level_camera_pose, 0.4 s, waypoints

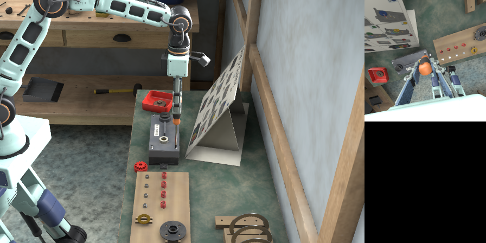R 4 808 1299, -1 100 0, -4 0 -100, 32. Base. Camera 1051, 1 56 83, 100 -3 0
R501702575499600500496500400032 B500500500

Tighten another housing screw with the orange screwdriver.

R501703575500600500451500413023
